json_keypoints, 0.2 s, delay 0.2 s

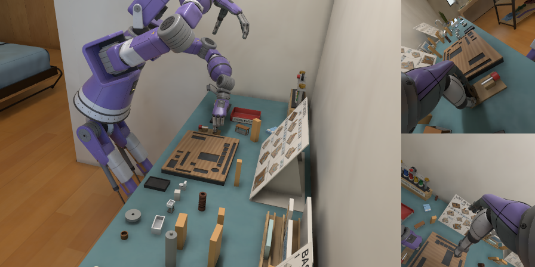R 462 -26 1304, 0 0 -100, 100 0 0, 96, tips 15 -12 123, 21 106 124, 4 106 125, -13 107 122. L 418 94 834, 0 0 -100, -7 100 0, 20, tips 15 -23 124, 15 -72 125, 6 -44 68, -10 -40 60. Base. Camera 676 -1297 1552, -20 86 -47, 96 26 6
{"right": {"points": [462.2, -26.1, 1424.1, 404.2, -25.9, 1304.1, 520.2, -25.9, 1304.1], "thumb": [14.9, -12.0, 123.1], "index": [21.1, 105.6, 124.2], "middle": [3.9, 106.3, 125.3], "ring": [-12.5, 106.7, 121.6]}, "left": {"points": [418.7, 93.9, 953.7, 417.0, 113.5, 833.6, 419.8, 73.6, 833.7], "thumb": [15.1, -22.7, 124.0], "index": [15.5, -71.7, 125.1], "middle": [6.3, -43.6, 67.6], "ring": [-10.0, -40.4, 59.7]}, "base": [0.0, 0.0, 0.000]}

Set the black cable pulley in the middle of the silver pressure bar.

{"right": {"points": [461.9, -26.0, 1424.0, 403.9, -25.9, 1304.0, 519.9, -25.9, 1304.0]}, "left": {"points": [418.6, 93.9, 961.9, 417.5, 106.3, 841.8, 419.3, 80.8, 841.9], "thumb": [16.2, -38.8, 120.3], "index": [17.1, -55.9, 121.6], "middle": [6.3, -43.7, 63.7], "ring": [-10.0, -41.5, 56.9]}}
